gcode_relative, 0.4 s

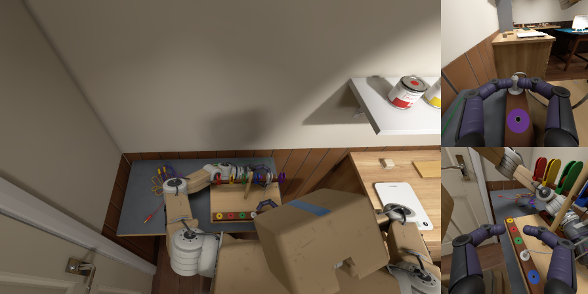R 227 90 158, 14 95 -29, 99 -15 0, 27, tips 0 -22 130, 0 21 131. L 457 12 56, 15 -98 -17, -99 -15 -2, 4, tips 0 11 129, 0 -9 130. Base. Camera -75 182 1012, 57 9 -82, 15 -99 0

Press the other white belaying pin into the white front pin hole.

T1 G91 G1 X0.4 Y0.0 Z-0.1
T2 G91 G1 X0.7 Y-0.2 Z6.3 A0.0 B0.0 C0.0 S0.0
